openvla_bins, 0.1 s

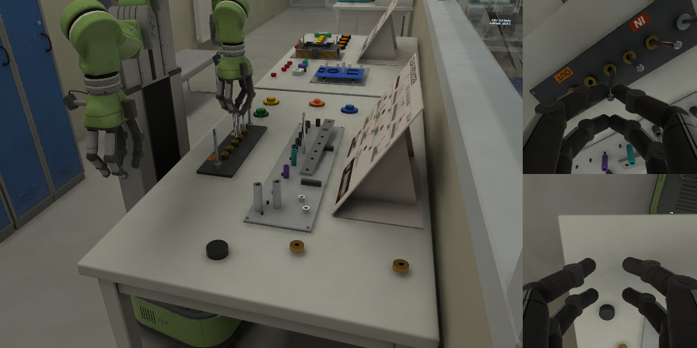R -270 -16 813, 2 87 49, 27 -48 84, 26, tips 18 -21 147, 18 21 147, -18 21 147, -18 -21 147. L -68 -178 1167, 2 87 49, 78 -32 53, 3, tips 18 10 146, 18 -9 147, -18 -6 145, -18 6 145. Base. Camera 544, -3 -87 -49

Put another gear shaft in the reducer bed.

128 128 128 128 128 128 53 128 128 128 128 128 128 128 128 128 128 128 128 128 130 129 126 128 127 0 128 128 128 128 128 128 128 128 128 128 128 128 128 128 128
